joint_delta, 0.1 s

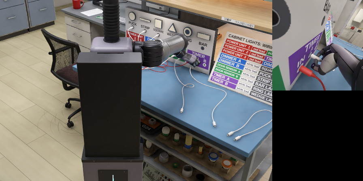R joints 81 38 62 47 57 84 -18, 568 -468 901, 33 -44 -83, -64 -76 14, 1, tips 15 29 89, 15 47 91, 6 38 53, -9 37 47. Torso joints 836. Base. Camera -1185 -74 1796, 85 -2 -52, -2 -100 1

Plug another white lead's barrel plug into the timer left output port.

R489478501451497480487499t504518490i505481485m500500500r500500500 B500500500
